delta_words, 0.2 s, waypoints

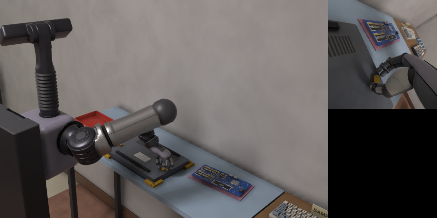R 26 946 1434, 0 100 0, 92 0 -38, 24, tips 13 21 104, 20 58 105, 6 58 105, -8 34 54. Base. Camera 991, 1 43 90, 100 -3 0

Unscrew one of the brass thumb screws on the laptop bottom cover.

R left 2 cw 36 open 1t500500500i500500500m500499500r500500501 B500500500
